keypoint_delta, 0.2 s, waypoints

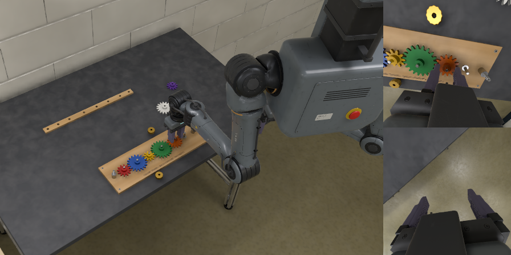R 482 1403 1231, 0 100 0, 97 0 23, 94. L 95 1452 1193, 0 100 0, 78 0 62, 34. Base. Camera 2342, 8 76 65, 99 -11 0

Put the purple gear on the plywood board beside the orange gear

R500500500 L499489499501499500501499500 B500500500
